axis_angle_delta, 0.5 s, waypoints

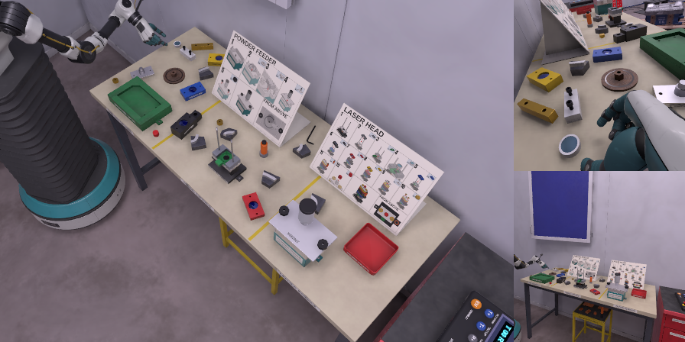R 452 -530 49, 34 -60 -72, -87 -49 0, 30, tips 15 15 125, 15 78 125, 6 44 74, -10 40 66, -21 39 59. Base. Camera -1081 -1391 1503, 53 14 -84, 26 -97 0

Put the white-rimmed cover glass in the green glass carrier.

position: 2.6 -4.3 -3.2; gripper: 3.1; thumb: 0.0 0.0 0.0; index: 0.0 0.1 0.1; middle: 0.0 0.0 0.0; ring: 0.0 0.0 0.0; little: 0.1 0.0 -0.1
base: 0.0 0.0 0.0
